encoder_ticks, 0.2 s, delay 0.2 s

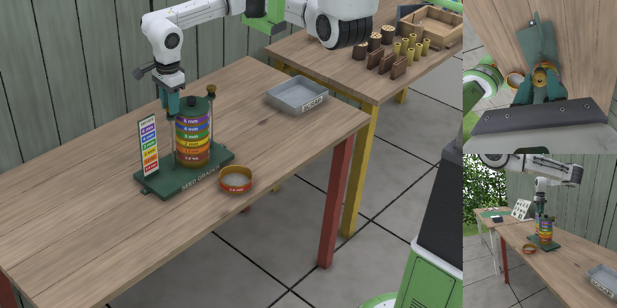R joints 20 80 -95 99 -100 87 -5, 717 239 258, 0 0 -100, 100 -9 0, 29. Torso joints 573. Base. Camera -409 1129 1201, 55 -56 -62, -71 -71 1
2272,2963,966,3173,908,3034,1995,29,573,0,0,2048

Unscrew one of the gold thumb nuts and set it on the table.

2266,2996,935,3173,933,2998,1411,17,573,0,0,2048
